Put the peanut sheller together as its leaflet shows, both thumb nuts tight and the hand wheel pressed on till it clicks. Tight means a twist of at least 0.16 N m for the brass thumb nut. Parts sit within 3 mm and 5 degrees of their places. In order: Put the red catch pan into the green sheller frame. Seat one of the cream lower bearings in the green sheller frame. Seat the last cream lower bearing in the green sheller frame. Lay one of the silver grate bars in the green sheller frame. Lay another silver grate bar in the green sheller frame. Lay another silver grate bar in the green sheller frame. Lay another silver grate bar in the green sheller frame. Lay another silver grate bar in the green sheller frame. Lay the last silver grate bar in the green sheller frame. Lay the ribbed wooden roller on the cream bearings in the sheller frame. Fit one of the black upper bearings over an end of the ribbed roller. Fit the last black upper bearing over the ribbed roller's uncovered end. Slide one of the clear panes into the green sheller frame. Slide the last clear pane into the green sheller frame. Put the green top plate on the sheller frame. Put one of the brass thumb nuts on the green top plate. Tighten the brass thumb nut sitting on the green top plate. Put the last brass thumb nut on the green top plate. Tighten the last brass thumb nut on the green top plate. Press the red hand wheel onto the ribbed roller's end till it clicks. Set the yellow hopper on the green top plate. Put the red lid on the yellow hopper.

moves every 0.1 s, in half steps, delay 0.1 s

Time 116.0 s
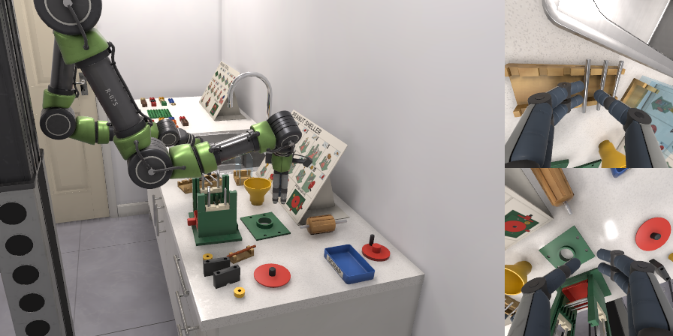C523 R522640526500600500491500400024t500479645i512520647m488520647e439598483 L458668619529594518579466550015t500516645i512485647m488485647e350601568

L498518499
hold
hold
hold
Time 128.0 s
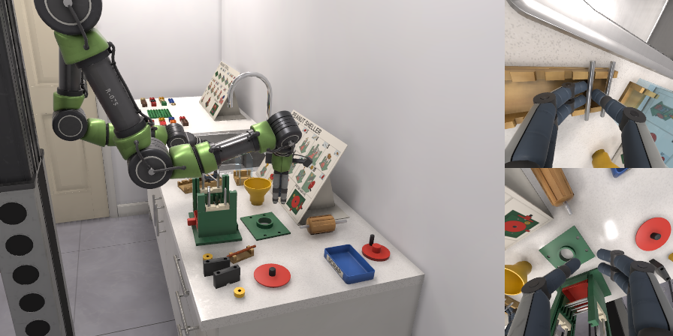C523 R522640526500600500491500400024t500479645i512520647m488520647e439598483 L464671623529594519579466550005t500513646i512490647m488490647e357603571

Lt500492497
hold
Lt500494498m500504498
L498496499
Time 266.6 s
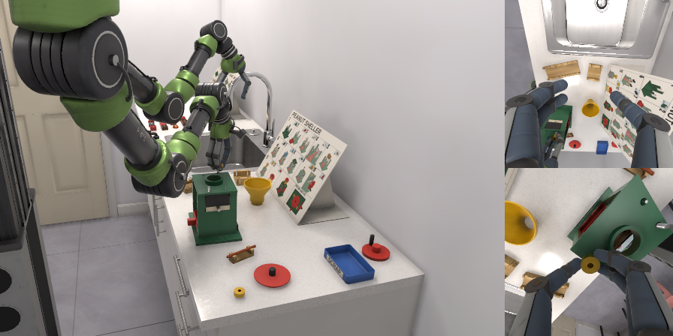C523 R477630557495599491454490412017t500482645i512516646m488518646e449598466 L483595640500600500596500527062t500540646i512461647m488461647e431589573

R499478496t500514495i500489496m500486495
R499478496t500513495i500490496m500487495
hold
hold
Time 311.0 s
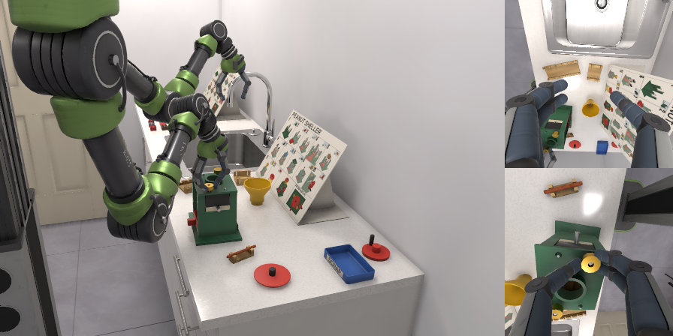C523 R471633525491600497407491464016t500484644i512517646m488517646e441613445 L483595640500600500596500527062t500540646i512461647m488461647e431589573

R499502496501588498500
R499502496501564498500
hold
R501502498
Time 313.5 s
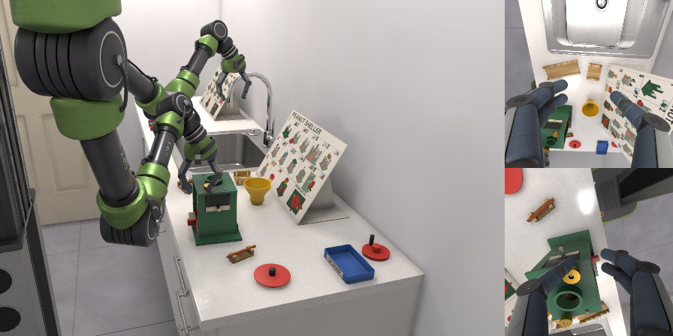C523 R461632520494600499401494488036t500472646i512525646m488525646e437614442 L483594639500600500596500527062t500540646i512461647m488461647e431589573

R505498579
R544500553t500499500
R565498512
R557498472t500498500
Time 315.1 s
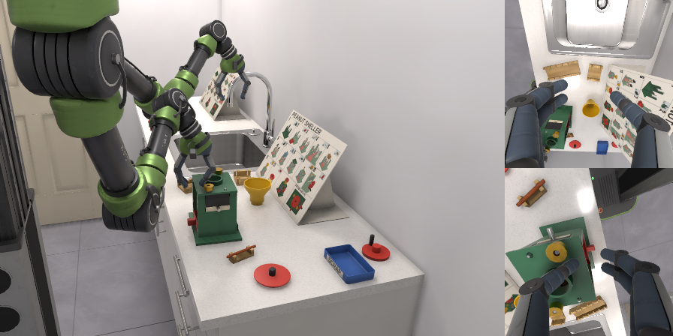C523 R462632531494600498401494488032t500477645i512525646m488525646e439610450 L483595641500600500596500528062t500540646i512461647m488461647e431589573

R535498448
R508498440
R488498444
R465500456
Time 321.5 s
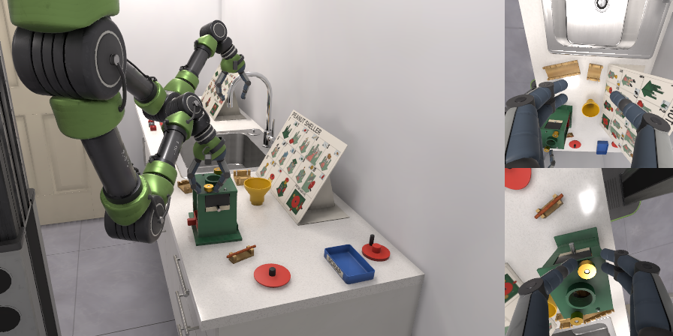C523 R471633524494600499402494483034t500474646i512525646m488525646e440613445 L483595640500600500596500528062t500540646i512461647m488461647e431589573

R499496504503406497500
R496496499503400499500
R497498497503400499500
R498498499503416499500
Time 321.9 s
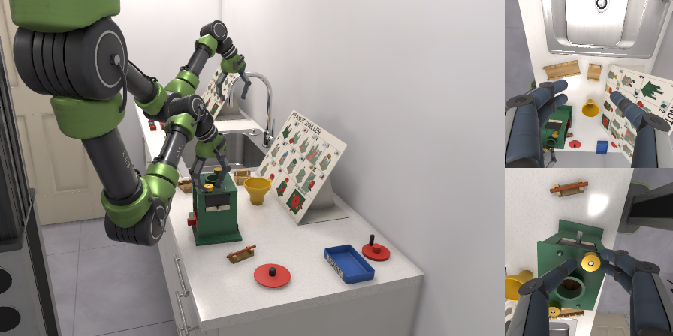C523 R471633525497600497423495436034t500474646i512525646m488525646e441615440 L483595640500600500596500527062t500540646i512461647m488461647e431589573

R500498500503448499500
R500500500502476501500
hold
hold
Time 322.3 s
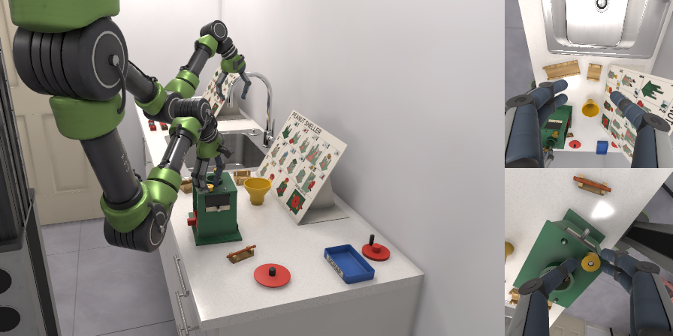C523 R471633526498600497446496416034t500474646i512525646m488525646e441615438 L483595640500600500596500527062t500540646i512461647m488461647e431589573

hold
R497500495t500505500i500496500m500496500
R499504496i500495500m500495500
R499504497500502500500t500506500
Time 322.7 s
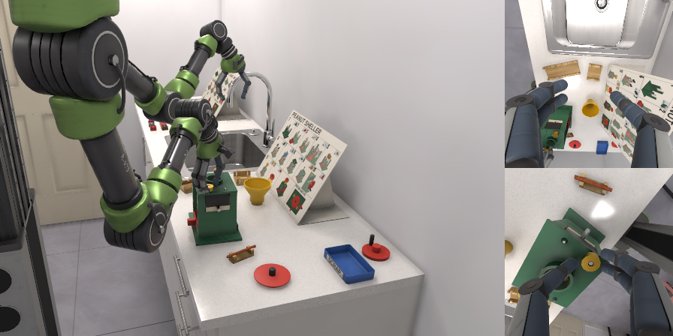C523 R471633526498600497446496416033t500475646i512525646m488525646e441615438 L483595640500600500596500528062t500540646i512461647m488461647e431589573

R499502497500506500500t500506500i500495500m500495500
R499500497500530500500t500505500i500495500m500495500
R499498496500556500500t500506500i500495500m500495500
R499498496500576500500t500506498i500496499m500496499
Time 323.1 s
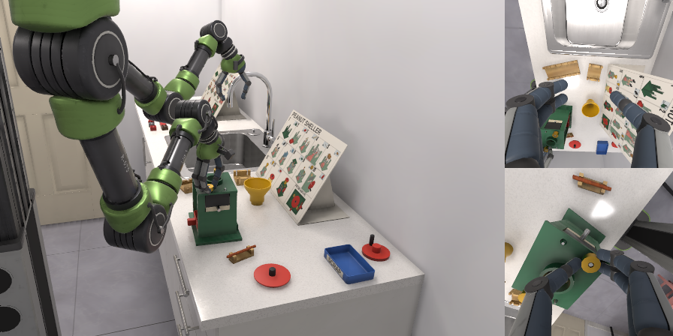C523 R471633526497600497439496421021t500482646i512519647m488520647e441615439 L483595640500600500596500527062t500540646i512461647m488461647e431589573

R499500496500586500500t500518492i500488495m500487495
R499500496501590498500t500528484i500479490m500479490
R499498496501592498500t500530482i500477489m500477489
R497498495499592497500i500477490m500476489
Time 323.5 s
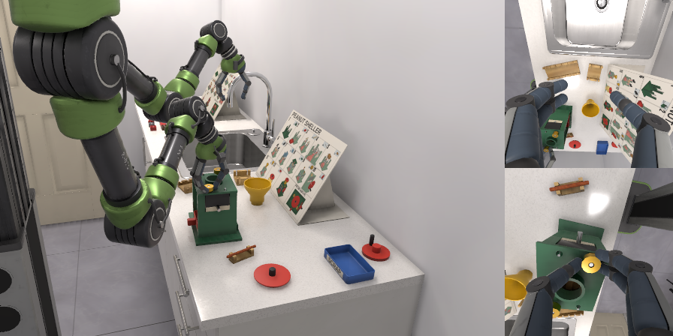C523 R472634525496600499409496459016t500484645i512517646m488518646e440614443 L483595640500600500596500527062t500540646i512461647m488461647e431589573

R497496497500588500500t500528484
R497496497500562500500t500528485
R497496497500534500500
R498496499
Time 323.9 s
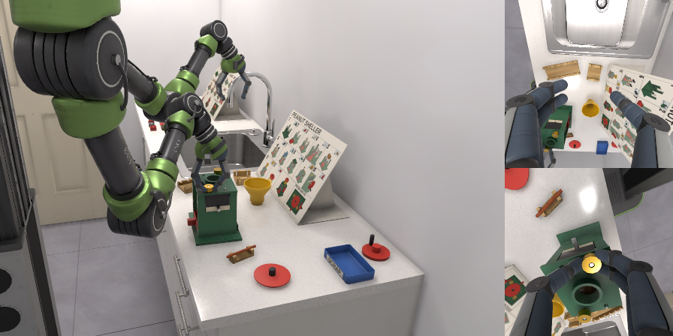C523 R472634525496600500400496499016t500485644i512517646m488518646e440612447 L483595640500600500596500527062t500540646i512461647m488461647e431589573

hold
hold
hold
R498496499501500498500t500515494i500488496m500487496
Rt500501500i500499500m500499500
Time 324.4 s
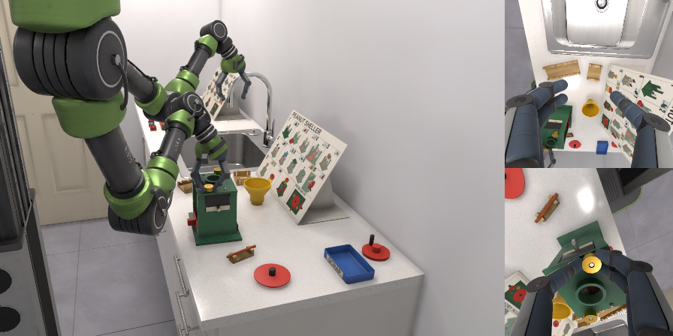C523 R472634525496600500400496505016t500485644i512517646m488518646e440611448 L483595640500600500596500527062t500540646i512461647m488461647e431589573

Rt500499500i500501500m500501500
Rt500498500i500502500m500503500
R498496499t500497499i500503499m500504499
R498494499500492500500t500495500i500505500m500505500
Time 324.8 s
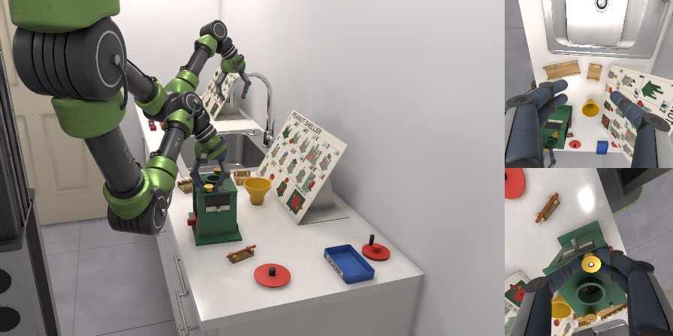C523 R471633525497600500400497506022t500482645i512520646m488521646e440611448 L483595640500600500596500527062t500540646i512461647m488461647e431589573

R499494497499460502500t500494500i500505500m500503500
R499496497499422502500
R499498497500394500500i500501500
R499498497503382499500
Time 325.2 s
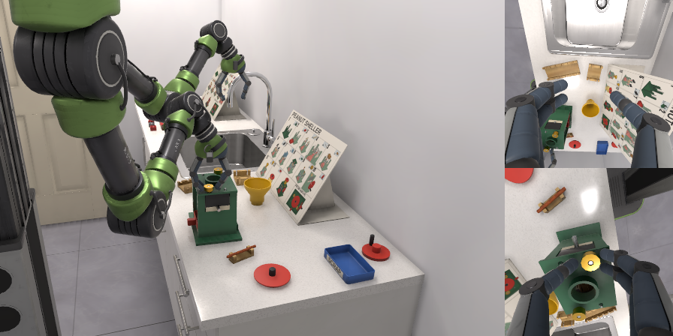C523 R471633525496600498404496472032t500475645i512525646m488524646e440613444 L483595640500600500596500528062t500540646i512461647m488461647e431589573

R499498497503380499500
R498498499503386499500
R498498499503418499500
R498498499503454499500
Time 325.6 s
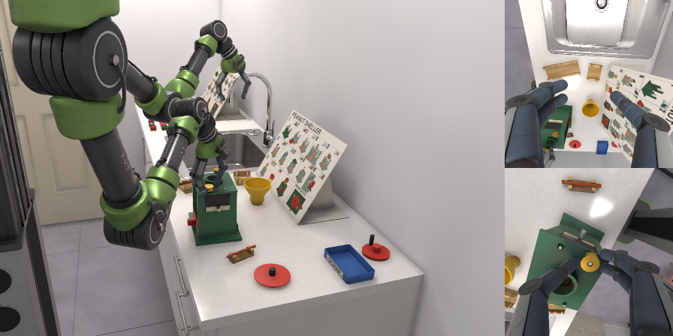C523 R471633526498600497440496420032t500475645i512525646m488524646e441615439 L483595640500600500596500527062t500540646i512461647m488461647e431589573

R499498497
hold
hold
R499498497
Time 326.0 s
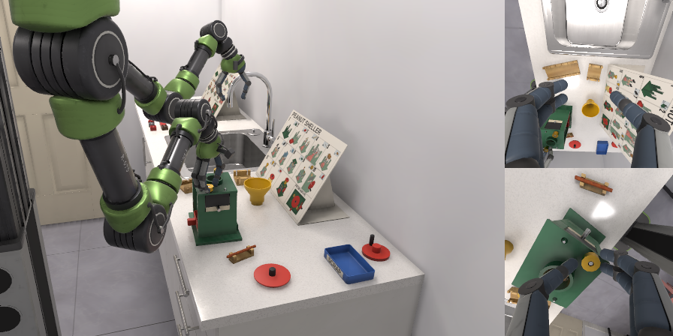C523 R471633526498600497446497416032t500475645i512525646m488524646e441615438 L483595640500600500596500528062t500540646i512461647m488461647e431589573

R499500497t500504500i500496500m500496500
R499502497
R497504497500502500500i500496500m500496500
Rt500504500i500496500m500496500
R499502497500518500500i500496500m500501500
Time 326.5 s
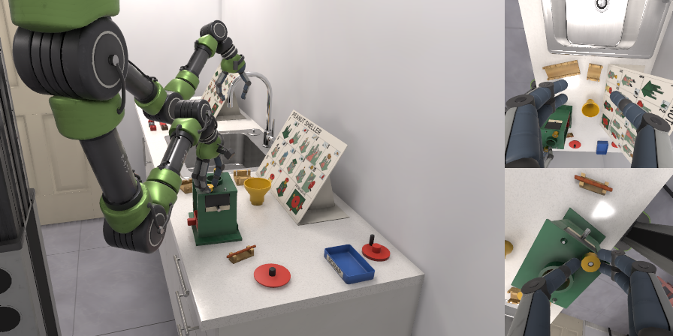C523 R471633526498600497446497416024t500480645i512520646m488520646e441615438 L483595640500600500596500527062t500540646i512461647m488461647e431589573

R499500497500542500500t500504500i500496500
R499498497500568500500t500499500i500496500
R499498497500582500500t500504499i500497499m500496499
R499498497500590500500t500514494i500490496m500487496
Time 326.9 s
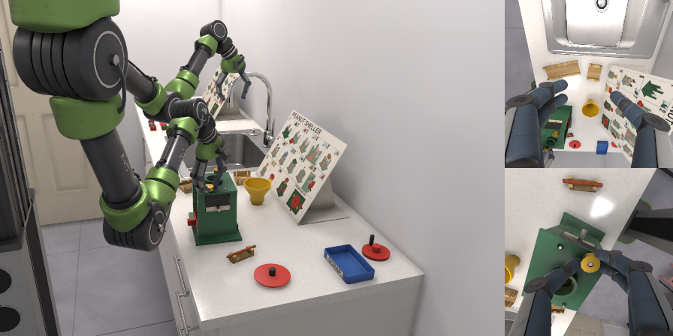C523 R471633525497600498423496437021t500481645i512517646m488521646e440615440 L483595640500600500596500527062t500540646i512461647m488461647e431589573

R499498497500592500500t500525488i500482493m500479493
R499498497500592500500t500528485i500478490m500478491
R497498497501592498500
R497496497501576498500i500478490m500479491
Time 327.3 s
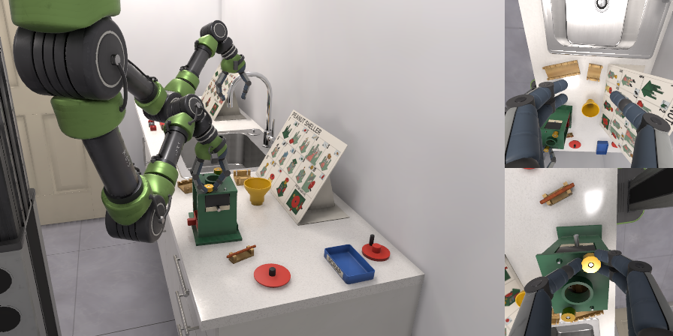C523 R471634525496600499402496483016t500484644i512516646m488517645e440613445 L483595640500600500596500527062t500540646i512461647m488461647e431589573

R497496497501550498500
R498496499
hold
hold
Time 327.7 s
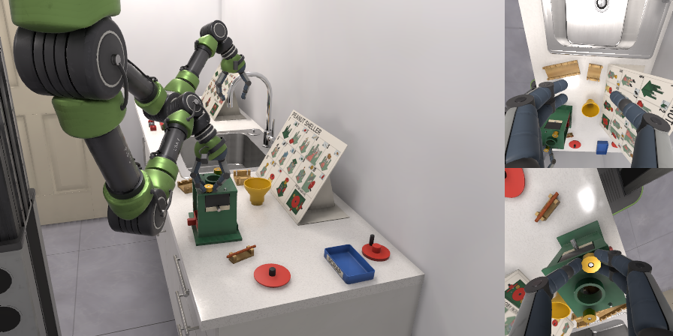C523 R471634525497600500400496505016t500484644i512516646m488517645e440612448 L483595640500600500596500527062t500540646i512461647m488461647e431589573

hold
Rt500521490i500483493m500484494
R498496499500500500500t500507497i500494498m500494498
Rt500499500i500501500m500501500
Rt500498500i500502500m500502500
R498496499t500497500i500503500m500503500
R498494499500494500500i500503500m500503500
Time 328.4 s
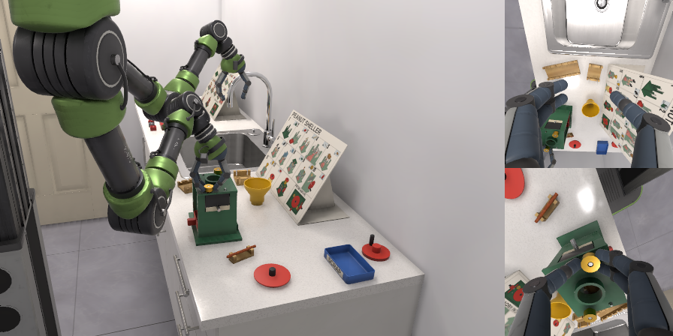C523 R471633525496600500400496505022t500481644i512519646m488520646e440611448 L483595640500600500596500528062t500540646i512461647m488461647e431589573

R498494499500460500500t500498500
R499494497500422500500m500501500
R499496497500394500500
R499498497500382500500t500498500i500502500m500501500
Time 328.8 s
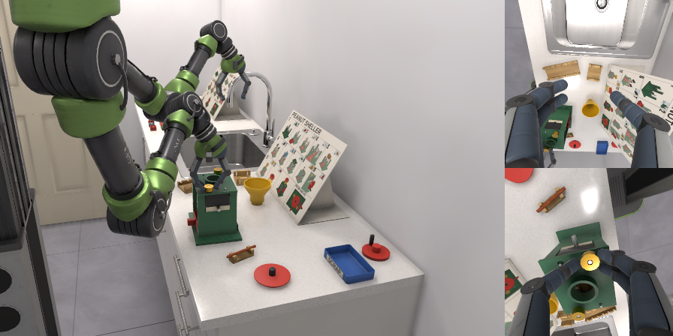C523 R471633526496600498404496472025t500479644i512521646m488522646e440613444 L483595640500600500596500528062t500540646i512461647m488461647e431589573

R499498497502380501500t500497501
R498498499503386499500i500502500m500502500
R498498499503418499500t500498501i500502500m500502501
R498498499503454499500
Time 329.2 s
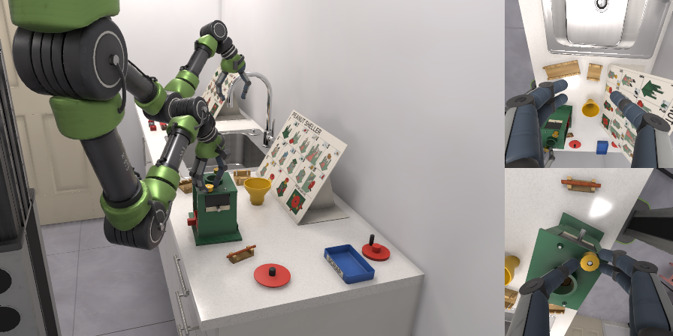C523 R471633526498600496440496420030t500476645i512523646m488523646e441615439 L483595640500600500596500527062t500540646i512461647m488461647e431589573

Rt500499500
hold
Rt500499500
hold
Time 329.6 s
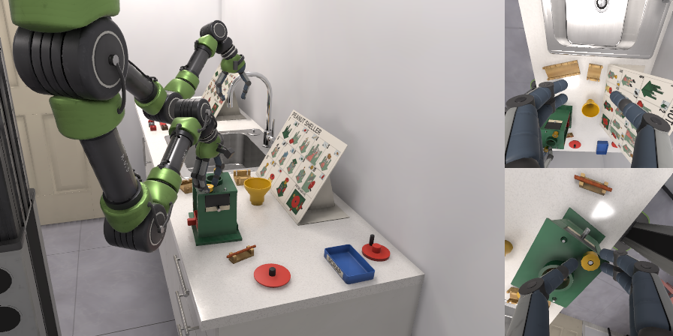C523 R471633526498600497446496416032t500475645i512524646m488524647e441615438 L483595640500600500596500528062t500540646i512461647m488461647e431589573

R499500497t500504501i500496501m500495500
R499502497t500504500i500496500
R499504497t500505500i500495500m500495500
R499504497500502500500t500505500i500495500m500495500
R499502497500518500500t500505500i500495500m500498500
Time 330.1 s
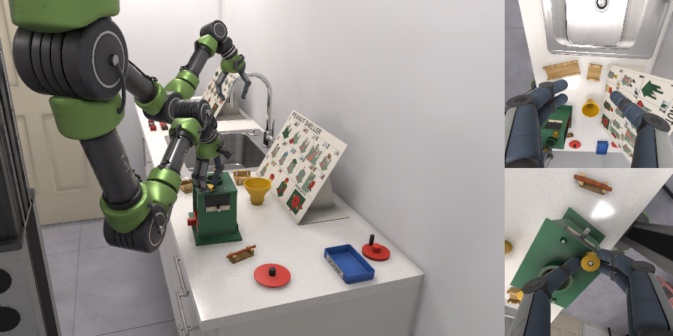C523 R471633526498600497446496416023t500480645i512520647m488520647e441615438 L483595640500600500596500527062t500540646i512461647m488461647e431589573

R499500496500544500500t500505500i500498500m500500499
R501498496500568500500t500510496i500492497m500490497
R499498496500582500500t500519491i500485494m500482494
R499498496501588498500t500522488i500483492m500480492
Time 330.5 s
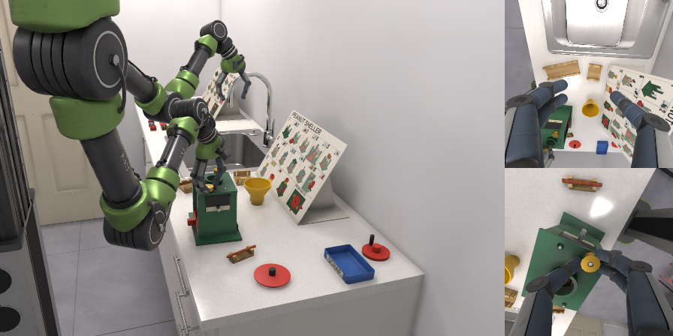C523 R471633526497600497427496432018t500483645i512517646m488518646e441615439 L483595640500600500596500527062t500540646i512461647m488461647e431589573

R499498496501590498500t500520490i500484493m500483493
R497496495501592498500t500522489i500483493m500481492
R497496497500592500500t500525487i500481492m500479491
R497496497500578500500t500527485i500479491m500477490
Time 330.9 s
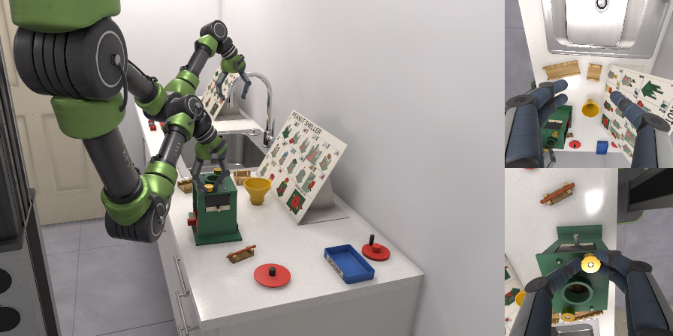C523 R471634525496600500402496483016t500484644i512516646m488517646e440613445 L483595640500600500596500527062t500540646i512461647m488461647e431589573

R498496499500550500500
hold
R497496503501510498500i500481492m500474489
hold
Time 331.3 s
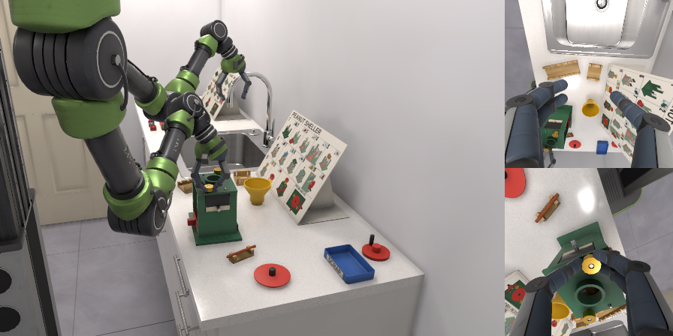C523 R471634524496600500400496504015t500484644i512514645m488519647e440612447 L483595640500600500596500527062t500540646i512461647m488461647e431589573

hold
R497496503500500500500
Rt500521490i500487495m500480492
Rt500507497i500496498m500493498
Rt500499500i500501500m500501500
Rt500498500i500502500m500502500
Rt500498500i500503500m500503500
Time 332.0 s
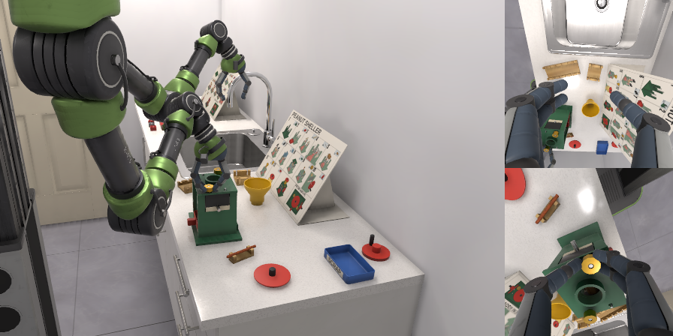C523 R471633524497600500400497505019t500481644i512515646m488520647e440611448 L483595640500600500596500527062t500540646i512461647m488461647e431589574

R499496504t500497500i500504500m500504500
R499494504500494500500t500495500i500507500
R500494500500462500500t500495501i500507500
R499494497500424500500t500497501
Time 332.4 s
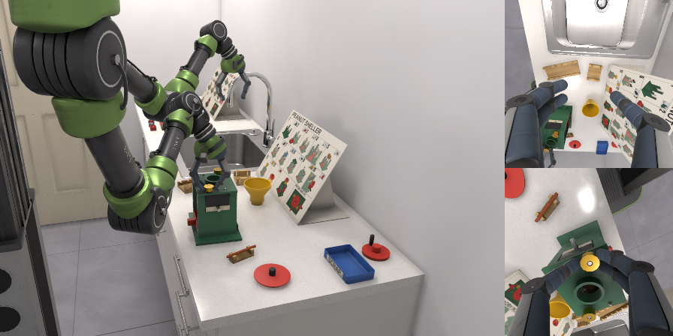C523 R471633526497600500400497503028t500477645i512521646m488524647e440611448 L483595640500600500596500528062t500540646i512461647m488461647e431589574

R497496495500394500500i500502501
R497498497502382501500
R499498497502378501500
R498498499502384501500
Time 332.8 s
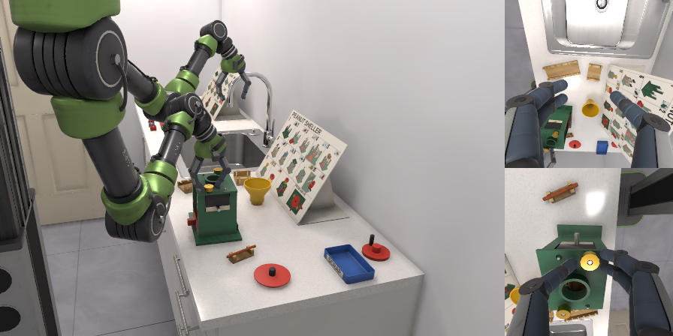C523 R471633525497600497414496448033t500475646i512524647m488524647e440614441 L483595640500600500596500527062t500540646i512461647m488461647e431589573

R500498500503416499500
hold
hold
R499498497
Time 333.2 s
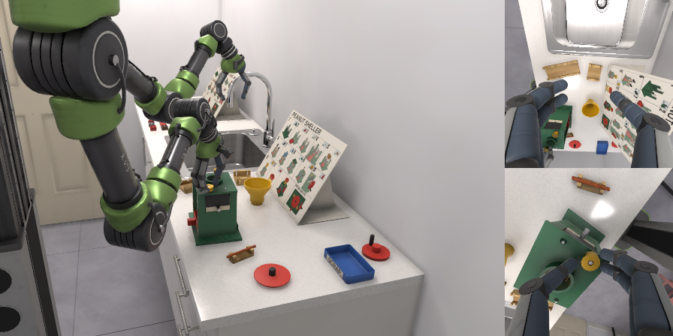C523 R471633526498600497445496416032t500475646i512524647m488524647e441615438 L483595640500600500596500527062t500540646i512461647m488461647e431589573

hold
hold
R499502497t500505500i500494500m500494500
R499504497
Rt500505500i500494500
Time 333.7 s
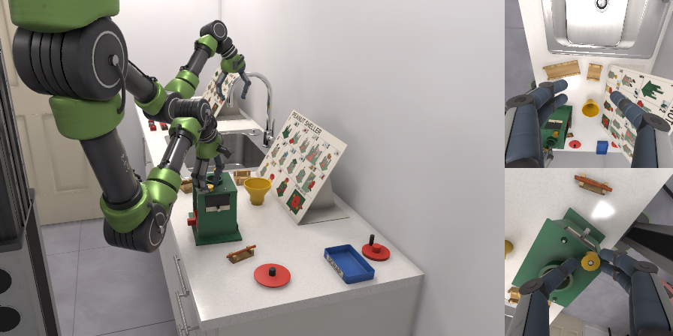C523 R471633526498600497446497416028t500477646i512522647m488522647e441615438 L483595640500600500596500527062t500540646i512461647m488461647e431589573

R497502497500506500500t500505500i500497500m500494500
R499500497500530500500t500505500i500500499m500499500
R499500497500556500500t500505500
R499500496500578500500t500511496i500490497m500491497
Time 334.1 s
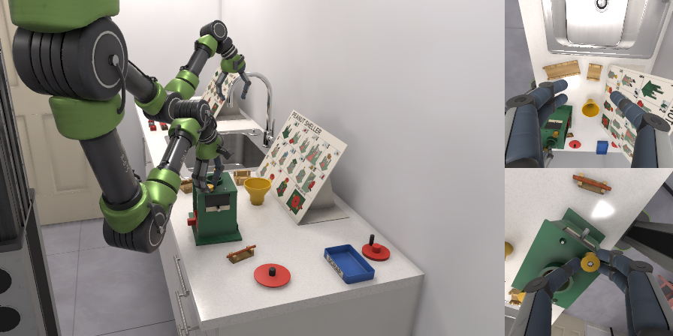C523 R471633526498600497439497421021t500482646i512520647m488519647e441615439 L483595640500600500596500527062t500540646i512461647m488461647e431589573

R499500496500586500500t500521489i500480493m500480492
R500500494500590500500t500527485i500475490m500476490
R500498494500592500500t500529483i500475489m500475488
R498498493501592498500t500528484m500477489
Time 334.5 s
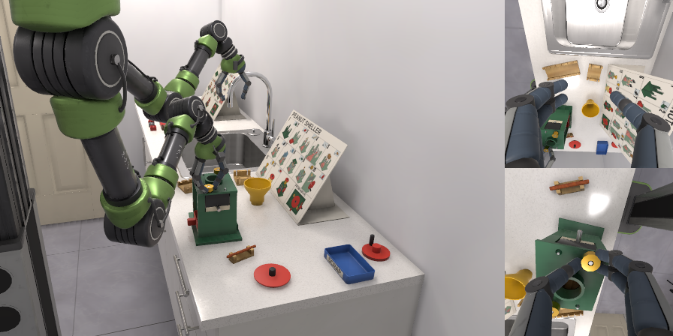C523 R471634526496600498409496458016t500484644i512516646m488516646e440614443 L483595640500600500596500528062t500540646i512461647m488461647e431589573

R497496497501588498500i500478491m500476489
R496496499501564498500t500527485i500480491m500474488
hold
Ri500484492m500472487
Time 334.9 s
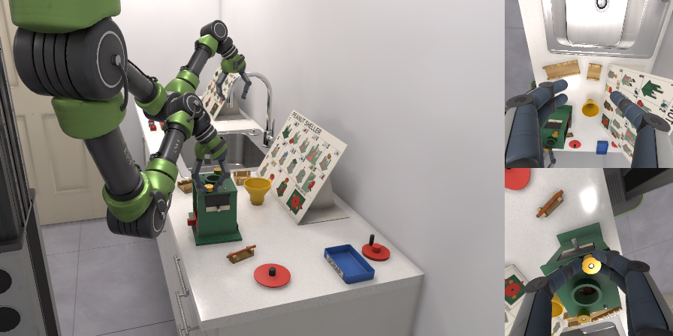C523 R471634524497600500400497501014t500484644i512512645m488519647e440612447 L483595640500600500596500527062t500540646i512461647m488461647e431589573

R498496506500504500500
Ri500486494m500471487
hold
Rt500514494i500493497m500485495
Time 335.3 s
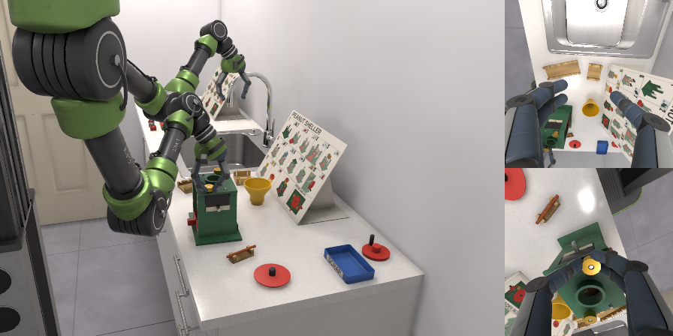C523 R471634524497600500400497505014t500485644i512511645m488519647e440612447 L483595640500600500596500527062t500540646i512461647m488461647e431589573

R498496508500500500500t500499500i500499500m500499500
Rt500498500i500501500m500501500
Rt500498500i500502500m500502500
R498498506t500498500i500504500m500503500
Rt500494500i500510500m500505499
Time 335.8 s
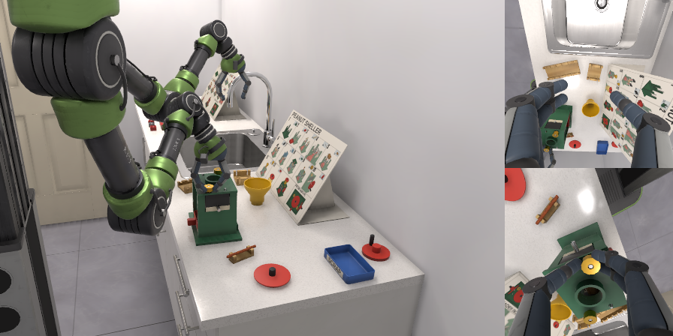C523 R471634524497600499400497505019t500481644i512513645m488521647e440611448 L483595640500600500596500527062t500540646i512461647m488461647e431589574

R501486504t500492501i500513501
R506464502503498499500t500494501i500513501m500502500
R533452494504496499500t500498501i500506501
R576454486507492498500i500501500
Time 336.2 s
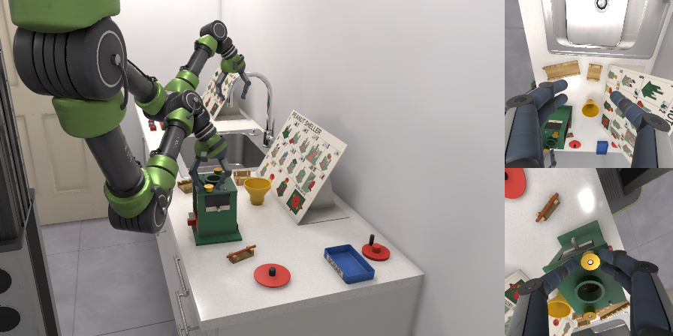C523 R472631526497600500400497505035t500474645i512526646m488525647e441611449 L483595641500600500596500528062t500540646i512461647m488461647e431589574

R615464479507490498500
R641474477507488498500i500498500
R653480478507490498500
R656486477508490496500
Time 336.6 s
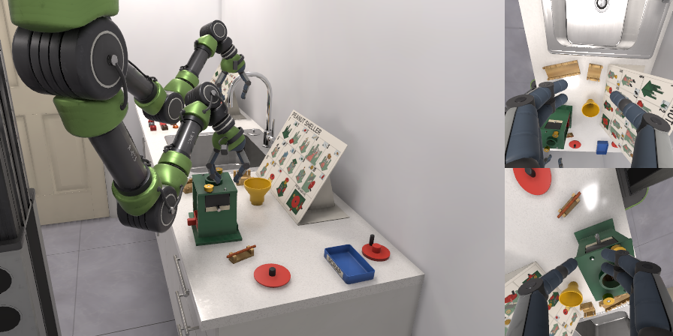C523 R490625523497600504400497499034t500474645i512526646m488525647e449609449 L483595640500600500596500527062t500540646i512461647m488461647e431589573

R655488479508492496500
R656490477508492496500
R656490477506492495500
R658492476506492495500
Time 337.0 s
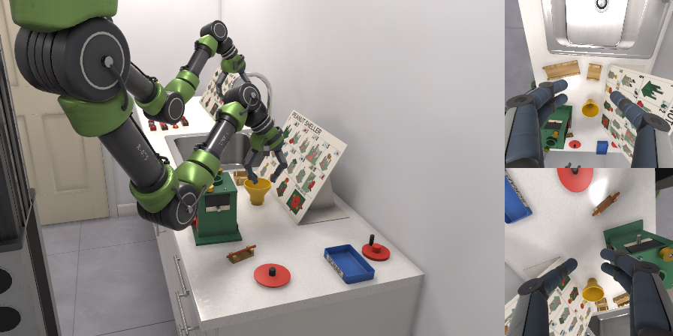C523 R513623521498600507400498495034t500474645i512525646m488525647e457607449 L483595640500600500596500527062t500540646i512461647m488461647e431589573

R658494476506492495500
R658494476508492496500
R656496477508490496500
R656496477508490496500
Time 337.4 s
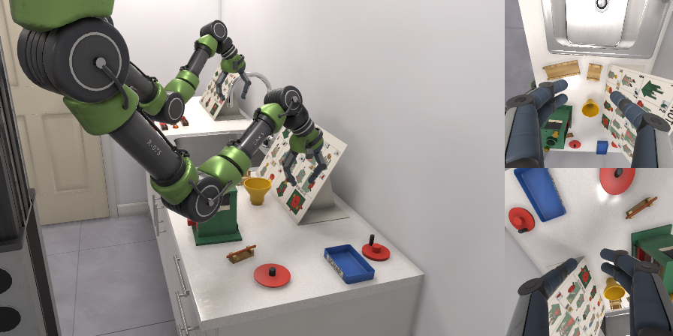C523 R540623517499600509400500490034t500474645i512525646m488525647e470602450 L483595640500600500596500527062t500540646i512461647m488461647e431589573

R656498477508492494500
R658500478508492494500
R656502477508492494500
R651506478508490494500
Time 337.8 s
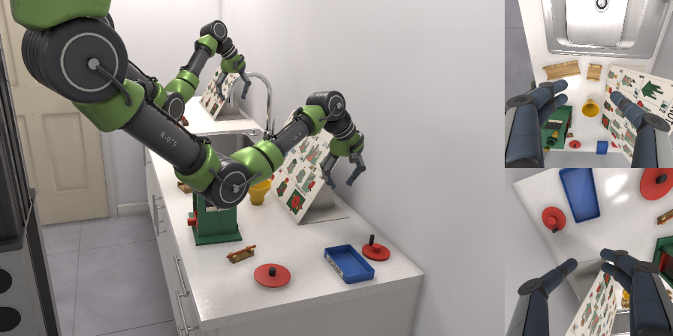C523 R569623514500599513401502484034t500474645i512525646m488525647e488589451 L483595640500600500596500527062t500540646i512461647m488461647e431589573

R634510479508490494500
R608516483506490494500
R571514488506492495500
R535508494
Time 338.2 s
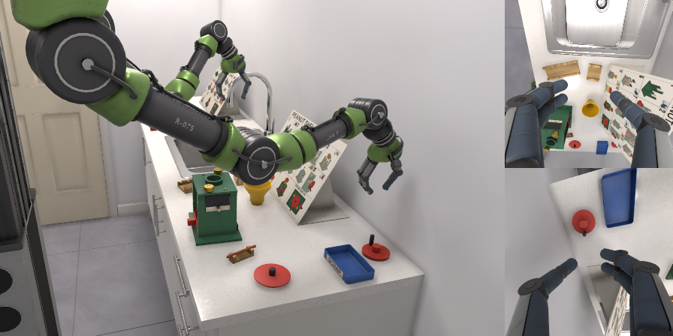C523 R591625511501599517402505479034t500474645i512525646m488525647e500576451 L483595640500600500596500527062t500540646i512461647m488461647e431589573

R512502495
hold
R497500497
hold
